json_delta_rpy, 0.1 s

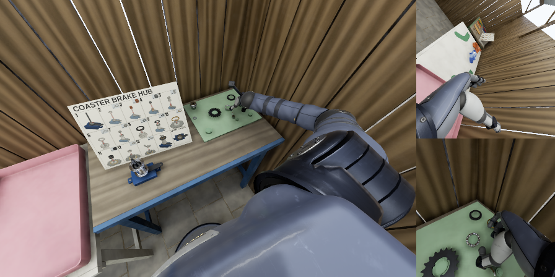R 558 -556 913, 47 15 -87, 32 -95 1, 32, tips 16 15 108, 16 79 109, 6 43 74, -10 40 66, -22 39 59. L 476 443 1339, 100 1 7, -2 -92 40, 96, tips 15 12 123, 21 -106 124, 4 -106 125, -13 -107 122, -28 -104 102. Base. Head -36 55. Camera 108 -43 1518, 47 -34 -82, -59 -80 0

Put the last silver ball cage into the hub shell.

{"right": {"position": {"x": 8.7, "y": 1.8, "z": -7.3}, "grip": 0.34}}
